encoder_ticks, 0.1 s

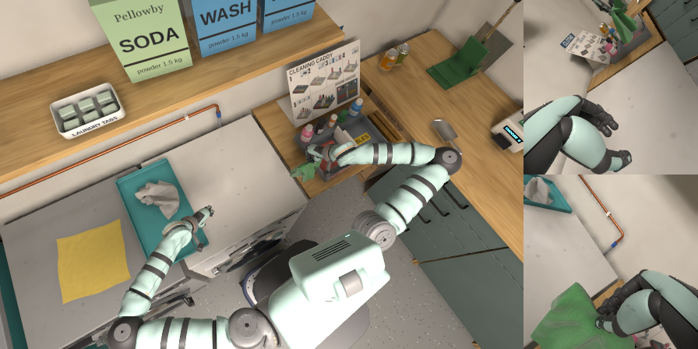R joints 133 108 -133 139 81 -56 70, 385 -302 240, 3 1 -100, 99 16 3, 0, tips 12 30 105, 18 41 105, 4 42 106. L joints 75 76 -78 118 106 -40 -1, 438 152 162, 4 -8 -100, -42 90 -9, 30, tips 13 -18 104, 18 -60 105, 3 -61 105. Torso joints 301. Base. Camera 130 175 1234, 29 -26 -92, -59 -81 4
3566,3276,533,3634,2974,1412,2844,0,12,30,105,18,41,105,4,42,106,2899,2910,1158,3388,3257,1595,2032,30,13,-18,104,18,-60,105,3,-61,105,301,0,0,2048

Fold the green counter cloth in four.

3569,3367,560,3647,3026,1334,2810,0,13,42,101,17,33,102,4,38,104,2899,2909,1158,3388,3257,1595,2033,30,12,-18,105,17,-61,105,3,-60,106,301,0,0,2048
